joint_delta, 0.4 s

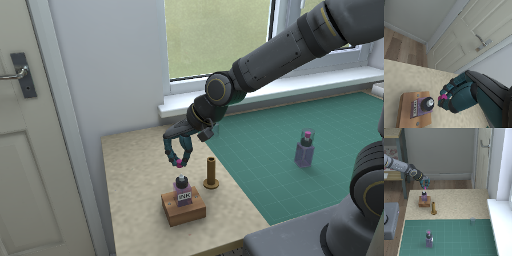R joints -37 -3 0 130 14 16 -19, 360 254 146, 1 0 -100, 73 69 1, 7, tips 13 27 105, 21 46 106, 5 47 106. Torso joints 460. Base. Camera -165 405 518, 83 -30 -47, -35 -94 -3

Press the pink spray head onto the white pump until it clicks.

R496495503521530492467493t501517494i498493497m500491495 B500500500
